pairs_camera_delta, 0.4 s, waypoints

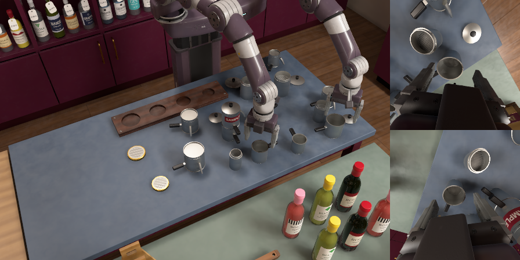R 235 34 1402, 5 69 72, -90 -28 34, 87. L 549 -57 1468, 5 68 73, 90 28 -33, 94. Base. Camera 1972, -5 -69 -73

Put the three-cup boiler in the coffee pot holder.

R: position x=+0 y=+0 z=+0 | L: position x=+1 y=+20 z=+22 rotation rx=-0.4 ry=+0.1 rz=-0.2 | base forward=+0 left=+0 turn_left=+0.0
